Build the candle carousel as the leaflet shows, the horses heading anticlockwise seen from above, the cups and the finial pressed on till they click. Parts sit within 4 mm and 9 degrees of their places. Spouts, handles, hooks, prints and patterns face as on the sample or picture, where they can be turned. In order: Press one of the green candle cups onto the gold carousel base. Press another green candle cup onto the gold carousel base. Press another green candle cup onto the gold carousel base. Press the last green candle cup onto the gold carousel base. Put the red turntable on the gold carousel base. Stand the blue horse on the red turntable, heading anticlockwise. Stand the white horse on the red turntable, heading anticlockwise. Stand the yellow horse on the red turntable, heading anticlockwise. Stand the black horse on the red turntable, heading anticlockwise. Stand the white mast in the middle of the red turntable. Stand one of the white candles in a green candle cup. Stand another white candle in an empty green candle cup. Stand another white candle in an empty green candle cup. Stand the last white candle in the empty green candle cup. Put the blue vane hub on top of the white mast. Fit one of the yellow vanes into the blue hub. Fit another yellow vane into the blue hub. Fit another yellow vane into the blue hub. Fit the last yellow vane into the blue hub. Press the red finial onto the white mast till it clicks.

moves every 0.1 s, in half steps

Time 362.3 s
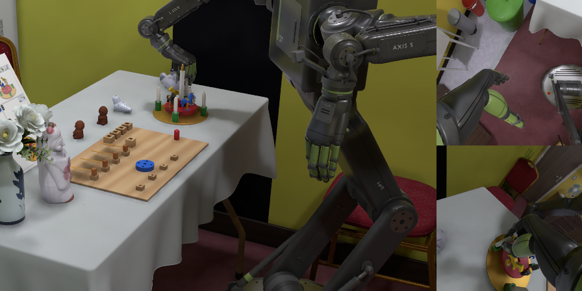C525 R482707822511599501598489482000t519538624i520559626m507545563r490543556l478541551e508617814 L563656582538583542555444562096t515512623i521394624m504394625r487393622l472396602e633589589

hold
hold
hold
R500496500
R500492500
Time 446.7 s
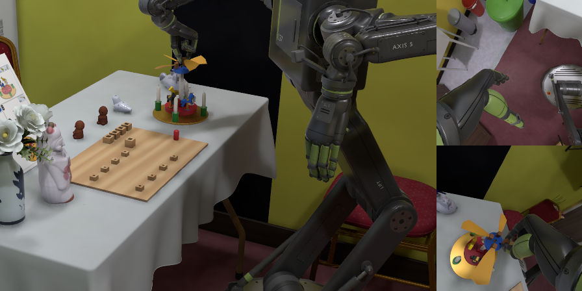C525 R481679798508600505587491549000t516536624i517557625m507545563r490543556l478542550e515611818 L563656582538583542555444562096t515512623i521394624m504394625r487393622l472396602e633588589

hold
R500500500
R500502500
R500504500
R500506500500498500500t501510497i501489496
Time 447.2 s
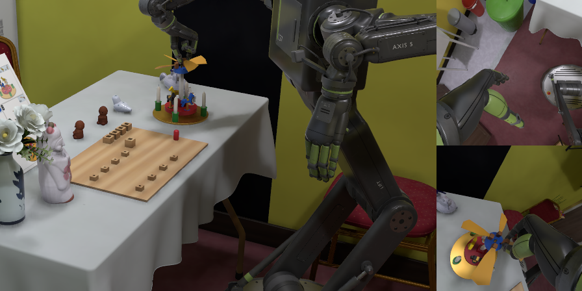C525 R481679798508600505587491549000t517536624i517557625m507545563r490543556l478542550e515611817 L563656582538583542555444562096t515512623i521394624m504394625r487393622l472396602e633588589

R500508500
R500508500
R500508500
R500508500
R500508500
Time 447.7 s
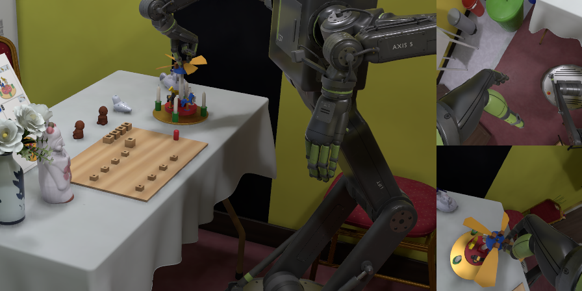C525 R481682798508600505587491549000t517536624i516557625m507545563r490543556l478542550e515612817 L563656582538583542555444562096t515512623i521394624m504394625r487393622l472396602e633588589

hold
R500502500
hold
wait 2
Rt500510497
R498500499
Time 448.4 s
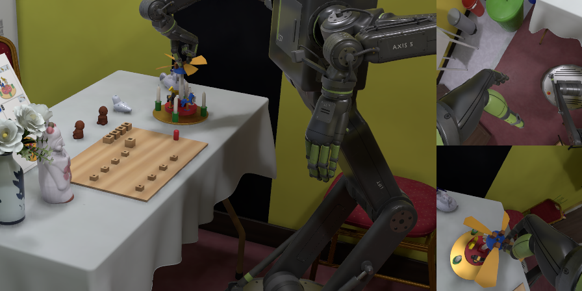C525 R481682798508600505587491549000t516536624i516557625m507545563r490543556l478542550e515612817 L563656582538583542555444562096t515512623i521394624m504394625r487393622l472396602e633588589

R499502497
hold
hold
hold
R500500500499502502500t501517494i503483493l501499501
R506504500502506507500t502527488i505474486m500500501
